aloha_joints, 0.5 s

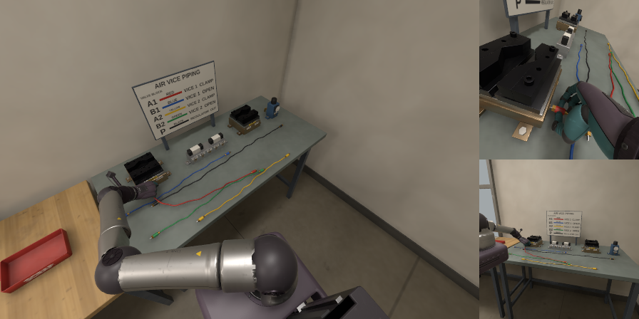R joints -59 96 -70 53 38 60 118, 665 233 16, 35 3 -94, 10 -100 0, 1, tips 17 35 105, 19 57 107, 6 45 63, -10 43 56, -22 42 51. Torso joints 806. Base. Head -31 49. Camera 9 116 829, 56 -34 -75, -52 -85 0
[-1.032, 1.684, -1.229, 0.920, 0.670, 1.041, 2.055, 0.01, 0.017, 0.035, 0.105, 0.019, 0.057, 0.107, 0.006, 0.045, 0.063, -0.010, 0.043, 0.056, -0.022, 0.042, 0.051, 0.806, 0.000, 0.000, 0.000, -0.547, 0.852]

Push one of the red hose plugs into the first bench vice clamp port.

[-0.986, 1.708, -1.254, 0.818, 0.663, 1.099, 2.152, 0.00, 0.023, 0.060, 0.090, 0.024, 0.034, 0.090, 0.006, 0.045, 0.063, -0.010, 0.043, 0.056, -0.021, 0.041, 0.051, 0.806, 0.000, 0.000, 0.000, -0.547, 0.852]
